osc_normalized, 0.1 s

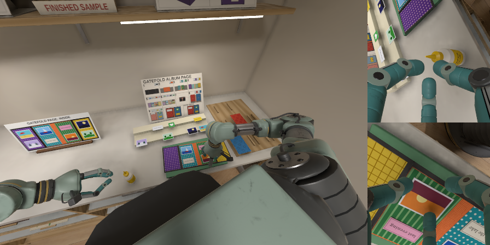R 281 -311 44, -7 -2 -100, 23 97 -4, 49, tips 0 -29 147, 26 15 147, -32 20 149. L 375 153 177, 10 -74 -67, -90 21 -37, 14, tips 0 15 147, 13 -7 147, -14 -7 147. Base. Head -29 49. Camera 94 -38 685, 58 -32 -75, -48 -88 0

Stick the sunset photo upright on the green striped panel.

[0.044, 0.011, -0.006, 0.003, -0.009, 0.000, 0.66, 0.000, 0.021, 0.003, -0.015, -0.007, 0.003, 0.009, -0.007, 0.002, -0.004, 0.000, 0.002, 0.000, 0.000, 0.000, 0.80, 0.000, 0.000, 0.000, 0.000, 0.000, 0.000, 0.000, 0.000, 0.000, 0.000, 0.000, 0.000, 0.000, 0.000]
